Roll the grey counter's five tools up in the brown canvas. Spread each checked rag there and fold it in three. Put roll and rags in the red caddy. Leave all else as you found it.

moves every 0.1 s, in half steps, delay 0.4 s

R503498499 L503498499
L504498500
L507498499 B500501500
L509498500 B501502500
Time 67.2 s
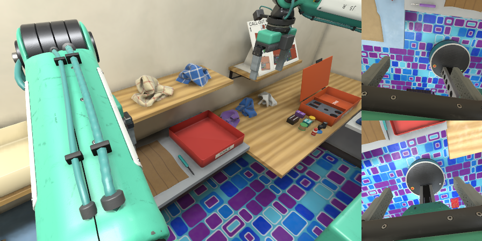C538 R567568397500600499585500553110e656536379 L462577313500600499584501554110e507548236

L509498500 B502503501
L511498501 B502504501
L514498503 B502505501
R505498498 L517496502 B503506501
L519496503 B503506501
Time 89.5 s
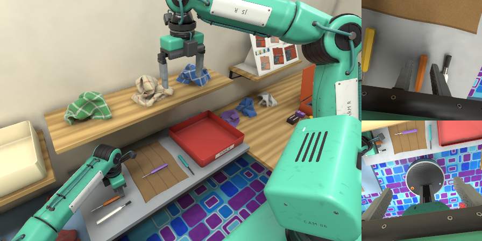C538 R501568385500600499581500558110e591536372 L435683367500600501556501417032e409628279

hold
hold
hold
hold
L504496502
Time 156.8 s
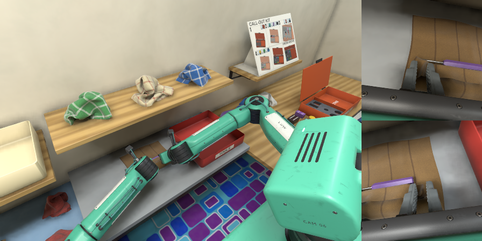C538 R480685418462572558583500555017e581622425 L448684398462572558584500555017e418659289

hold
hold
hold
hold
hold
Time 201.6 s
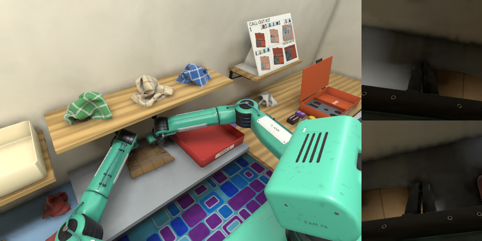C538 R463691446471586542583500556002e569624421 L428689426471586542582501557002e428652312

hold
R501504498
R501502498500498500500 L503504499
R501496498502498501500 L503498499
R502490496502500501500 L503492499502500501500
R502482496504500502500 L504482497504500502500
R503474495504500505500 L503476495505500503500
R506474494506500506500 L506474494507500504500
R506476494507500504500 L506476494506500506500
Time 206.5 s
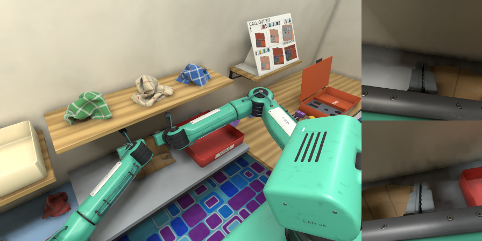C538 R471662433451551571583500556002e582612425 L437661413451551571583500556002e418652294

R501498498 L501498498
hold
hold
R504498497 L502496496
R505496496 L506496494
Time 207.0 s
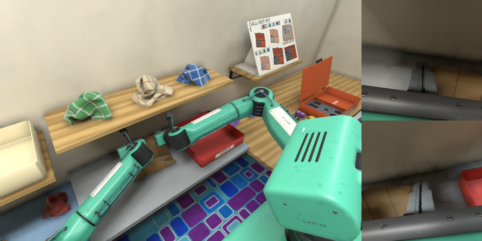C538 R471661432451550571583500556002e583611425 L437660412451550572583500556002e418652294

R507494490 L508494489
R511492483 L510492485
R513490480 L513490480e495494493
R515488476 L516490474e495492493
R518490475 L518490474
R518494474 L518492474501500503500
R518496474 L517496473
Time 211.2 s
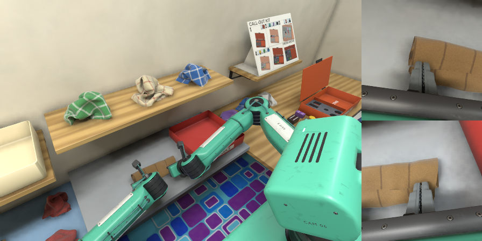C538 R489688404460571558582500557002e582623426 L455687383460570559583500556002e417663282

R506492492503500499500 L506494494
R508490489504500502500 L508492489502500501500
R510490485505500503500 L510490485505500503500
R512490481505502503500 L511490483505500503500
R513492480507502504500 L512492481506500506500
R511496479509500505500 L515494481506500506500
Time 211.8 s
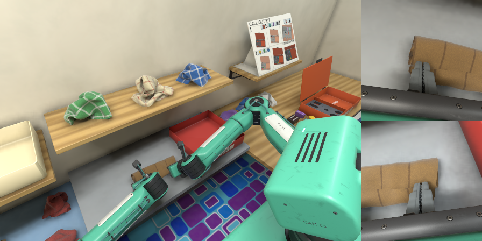C538 R490688403460570559582500557002e582623426 L456687382460570559583500556002e417663281

R512498481509500505500 L515496481508500506500
R512498481506500506500 L512498481508500506500e499502493
R512500481506500506500 L512502481507500504500
R514502482507500504500 L511504483507500504500
R510504485507500504500 L510504485506500506500
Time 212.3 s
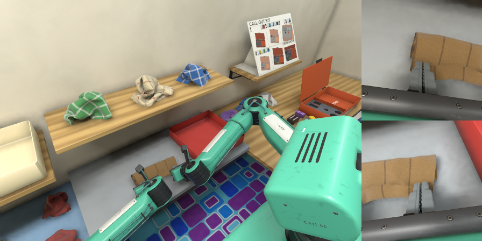C538 R492686399458565563583500556002e580623425 L459685378458566562583500556002e417664279

R509504487505500503500 L509502487504500505500
R506502492504500502500 L506500492
R505500496 L505500496
hold
hold
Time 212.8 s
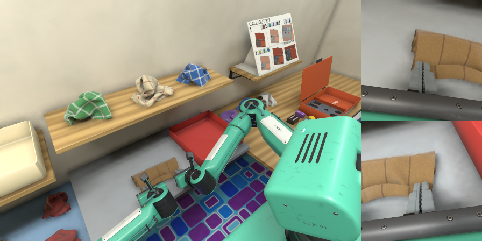C538 R495687394455559567583500556002e577625424 L462686374454559567583500556002e417666277

hold
L501498498502500501500
R501498498500500500516 L501498498502500501516
hold
L502498501
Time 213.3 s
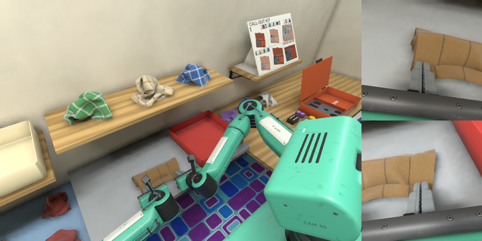C538 R496687393454558568583499556002e576626424 L462686373454558567583500556002e417667276

hold
hold
R503498499501500503500
R503496499
R504492497500500500500
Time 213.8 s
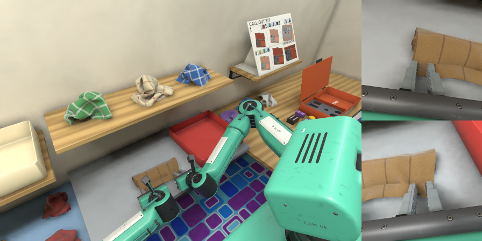C538 R496687393454558568583499556018e576626424 L462686373454558568583500556018e417667276

R505486496498500499500 L502496496
R504478493496500500500
R504470493492502498540 L503494499
R501470494488506501540 L504492497500498500500
R497474496486512504540 L503488495
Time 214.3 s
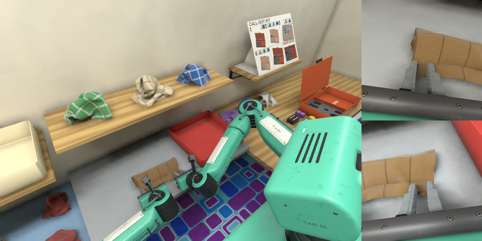C538 R496686393454558568583500556018e577625424 L462686373454558568583500556018e417667276

R492482498483518507540 L502480492
R489488499481520510527 L501476489500500500512
R488490501481520510500 L498474487
R487490502478522511500 L494472486498500499500e489478492
R487490502478522511500 L491472484
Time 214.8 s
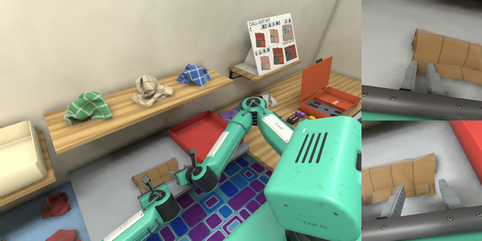C538 R496680392457563565585505552068e578623424 L463685372453558567582500557018e417667276

R487492502480522512500 L486474479498500499500
R486492501480522512500 L481476476498500499500
R486492501481522510500 L478478477
R487490502481522510500 L478478477498500499500
R488490501480522512500 L478478477
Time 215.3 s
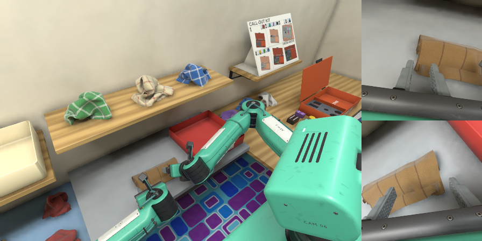C538 R492677392463572559593522530095e577627424 L461678368454558567582500557030e415662275

R487494502481522510500 L478478477
R487498502482522509500 L478478477498500499500
R486498504482524509500 L478478477
R486500504485526508500 L480480478e488472462
R486502504485528508500 L477478479498500499500e492472464
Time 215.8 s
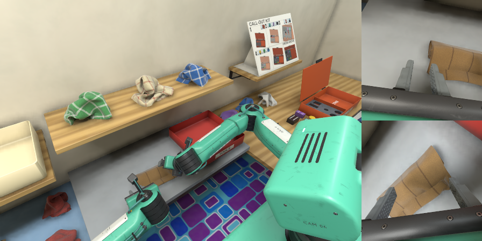C538 R488675393468580552593536502095e576632424 L454672362455560566582500557030e411656263

R486502504483528507500 L476478481e495478463
R487504507483526507500 L478478482e495478463
R486502504485526508500 L477478483498500499500
R486502504485526508500 L475478482
R486502504484526505500 L475478482
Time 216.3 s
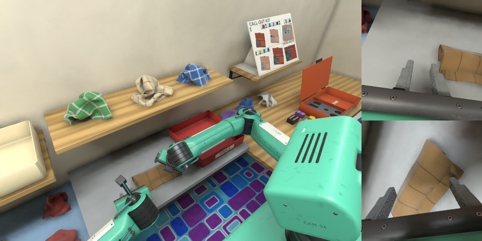C538 R484675394474585546588540475095e573636422 L448667356455561565582500557030e409650255

R488502505484526505500 L475476482498500499500
R486500504485526508500 L475476482
R486502504485526508500 L479478484
R486502504486526506500 L481482485
R489502503488522505500 L485486490499500497500
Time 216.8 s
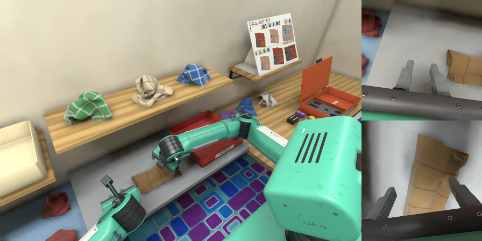C538 R479677396481591537574538445095e569641420 L440661351456563564582500557030e408643242

R492500503488518505500 L490490493
R495500502491512504500 L497492494
hold
L503496499
hold
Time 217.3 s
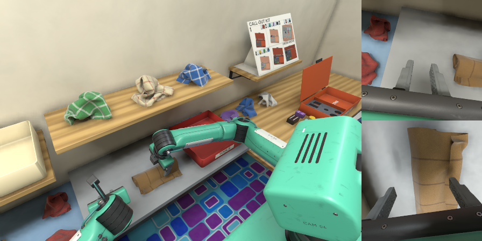C538 R475678397483594528557533424095e567645418 L434656347457564563582499557030e409639235

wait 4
L504498500
hold
hold
hold
R503500499500502500491
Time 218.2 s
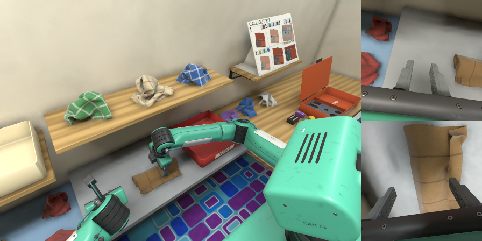C538 R474678397483595526553531421095e567645418 L433656346457564564582499557030e409639234

R502502501498502499500
R502508501495500497500
R501512503491500495500
R501516503488500493500
R501518503486500493500
R501520503487500491500
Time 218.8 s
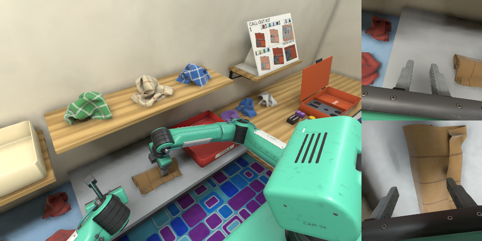C538 R474679397484595525553530421086e566646418 L434656347457564564582499557030e409639235

R501522503485500490500
R501522503484500492500
R501520503484500492500
R502516501487500491500
R502512501489500494500
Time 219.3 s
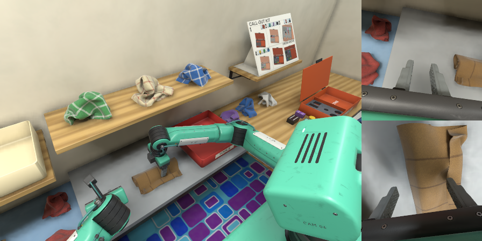C538 R473683398491598515555518418086e565648417 L434656347457564563582500557030e409639235

R502506501493500496500
R503502499
R503500499
R503500499
hold
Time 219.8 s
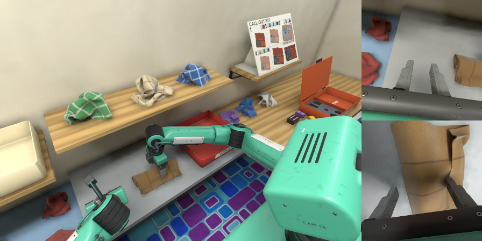C538 R473689399499600501555502417086e563650415 L434656347457564564582499557030e409639235

hold
hold
hold
R503500499
R503502499
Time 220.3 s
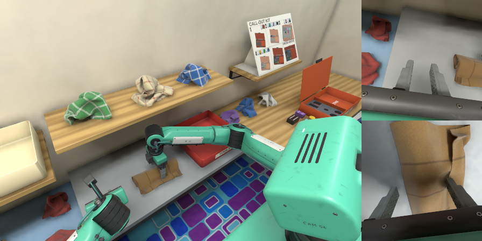C538 R473690399500600500555500417086e563650415 L434656347457564564582499557030e409639235

R503502499
R503502499
R503504499
R503504499
R502502501
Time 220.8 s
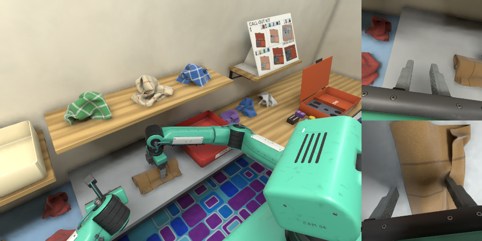C538 R473690399500600500555500417086e563651415 L434656347457564564582499557030e409639235

R502502501
R503502499
R503498499
hold
hold
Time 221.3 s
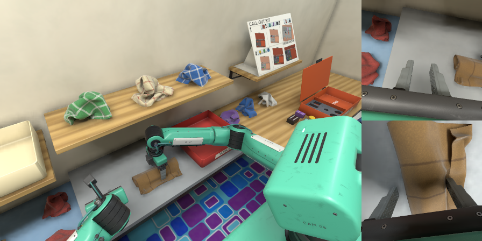C538 R473691399500600500555500417086e563651415 L434656347457564564582499557030e409639235

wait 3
R505498498500500500496
R505496498
R505496496500500500496
hold
R505498496500500500496
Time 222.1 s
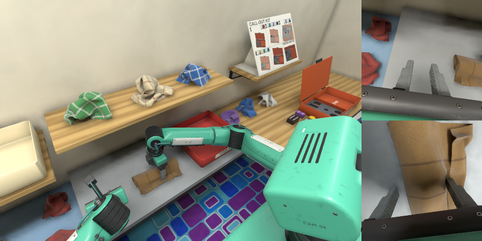C538 R473691399500600500555500417083e563651415 L434656347457564564582499557030e409639235

R505498496
R506498497499500502496
hold
R504498497500500500496
hold
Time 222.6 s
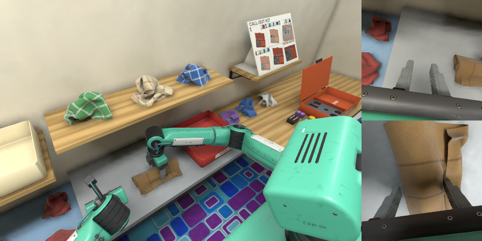C538 R474691398500600500555500417075e563651415 L434656347457564564582499557030e409639235

R503498499500500500496
hold
R502500501500500500496
hold
R503498499500500500496
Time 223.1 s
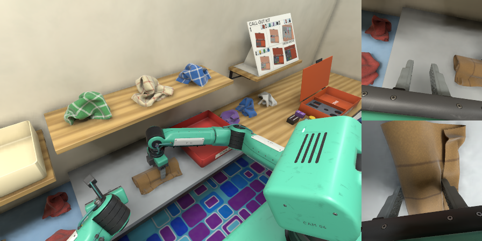C538 R474691397500600500555500417065e564652415 L434656347457564564582499557030e409639235

hold
hold
hold
hold
hold
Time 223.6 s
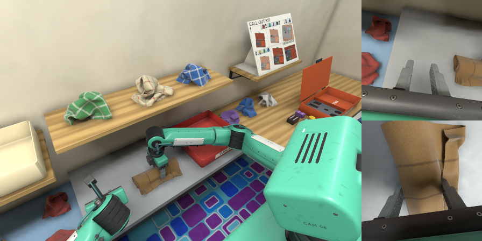C538 R474691397500600500555500417065e564651415 L434656347457564564582499557030e409639235

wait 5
R503498499
R503496499502500501500
R503494499
R503492499502500501500
R504492497501500503506
R504494497501498503506
R503494499502500501506
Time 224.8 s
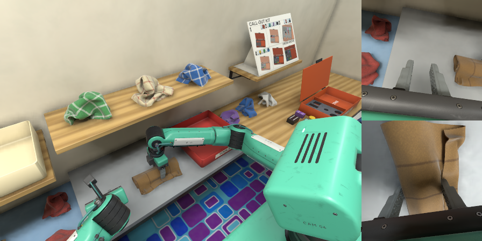C538 R474691397500600500555500417065e564651415 L434656347457564564582499557030e409639235

R503492499502500501506
R502492496502500501506
R503492499502500501506
R503492499502500501506
R503492499502500501506e500484504
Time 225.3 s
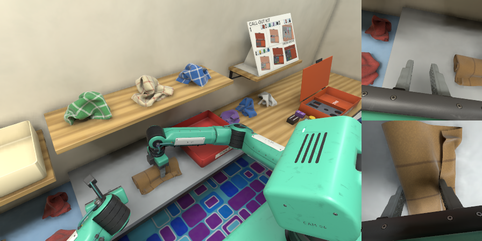C538 R474689397499600502556502417056e564650415 L434656347457564563582500557030e409639235

R504492497502500501506e501476507
R504492497502500501506e502480505
R504492497502500501506e501488503
R503492499501500503506
R503494499499500502506
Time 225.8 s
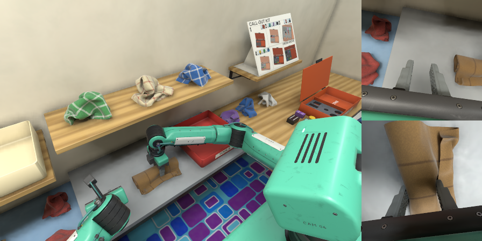C538 R474687397498600503556504417047e564647417 L434656347457564563582500557030e409639235

R503494499500500500506
R503496499500500500506
R503498499500500500506
R503498499500500500506
R503498499500500500506
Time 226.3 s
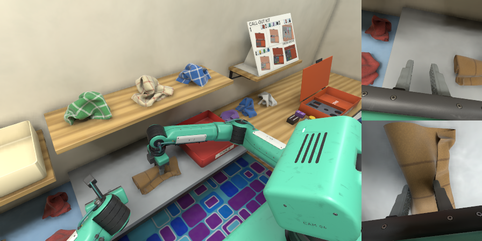C538 R475686396497600504556505417036e565645417 L434656347457564564582499557030e409639235

R503500499500500500506
R503502499500500500506
R502502501500500500506
hold
R503502499500500500506
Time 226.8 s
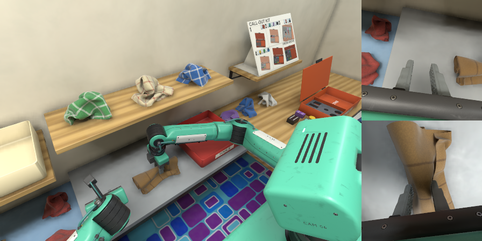C538 R475685396497600504556505417032e565645417 L434655346457564564582499557030e409639235

hold
hold
R502502501500500500506
L503498499500500500540
L504500502500502500540
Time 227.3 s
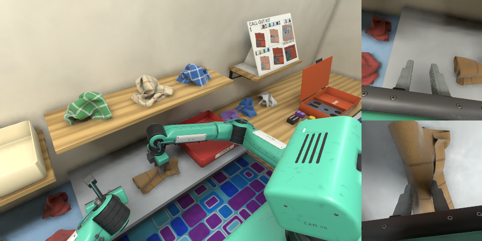C538 R475685396497600504556505417031e565645417 L434656346457564564582499557030e409639235

L505504503497506501540
L508510506496512500530
L511516510494518499500
L512522511491524500500
L513526514489528499500
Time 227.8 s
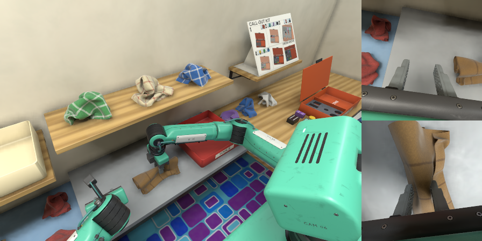C538 R475685396497600504556505417030e565645417 L434656347458564564583500555066e409639234

L515528515489530499500
L515528515489530499500
L516526513489528499500
L516526513489528499500
L516528513488530501500
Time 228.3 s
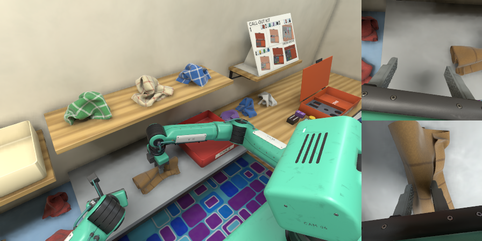C538 R475685396497600504556505417030e565645417 L436661350470569566592503539085e410639233

L514528512488530501500
L513526514489528499500
L513524514492528498500
R502504501502500501506 L513522514495530497500
L512520515496530498500
